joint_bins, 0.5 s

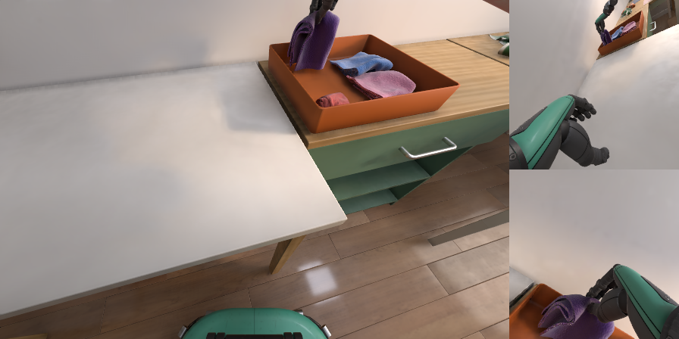R joints 122 30 -92 57 72 -36 26, 855 -159 950, 47 10 -88, 86 20 48, 5, tips 9 32 125, 22 50 126, 3 54 129, -13 50 123, -28 49 109. L joints -20 68 80 108 110 -91 -30, 415 470 931, 12 -9 -99, -82 55 -15, 66, tips 15 -6 124, 21 -88 125, 4 -88 125, -12 -88 121, -27 -88 110. Torso joints 82. Base. Head 0 32. Camera 245 0 1088, 59 0 -80, 0 -100 0

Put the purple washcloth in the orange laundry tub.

128 153 116 170 89 141 176 0 128 128 128 128 128 128 128 128 128 128 128 128 128 128 128 128 128 128 128 128 128 128 175 128 128 128 128 128 128 128 128 128 128 128 128 128 128 128 128 128 128 128 128 128
